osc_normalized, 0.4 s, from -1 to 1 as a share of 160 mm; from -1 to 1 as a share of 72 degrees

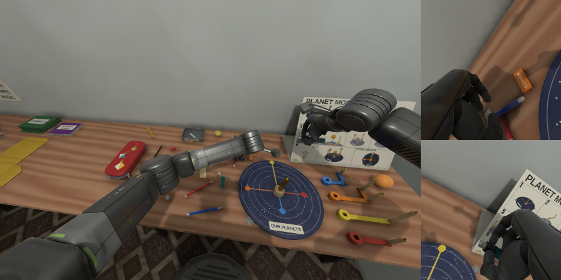R 553 -268 185, 1 5 -100, 99 -17 0, 4, tips 18 33 107, 19 59 109, 7 45 63, -10 43 56, -21 42 51. L 588 -50 28, 3 24 -97, -99 13 0, 10, tips 18 -29 106, 17 -65 108, 6 -43 74, -10 -40 66, -21 -39 59. Head 9 38. Camera 139 10 554, 70 12 -70, 15 -99 -2

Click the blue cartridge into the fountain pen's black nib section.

[0.000, 0.000, 0.000, 0.000, 0.000, 0.000, 1.00, 0.002, 0.000, 0.006, 0.000, -0.003, -0.008, 0.000, 0.000, 0.000, 0.000, 0.000, 0.000, 0.000, 0.000, 0.000, 0.002, -0.003, -0.164, -0.037, 0.005, -0.001, 0.80, 0.000, 0.000, 0.000, 0.000, 0.000, 0.000, 0.000, 0.000, 0.000, 0.000, 0.000, 0.000, 0.000, 0.000, 0.000, 0.000, 0.000]
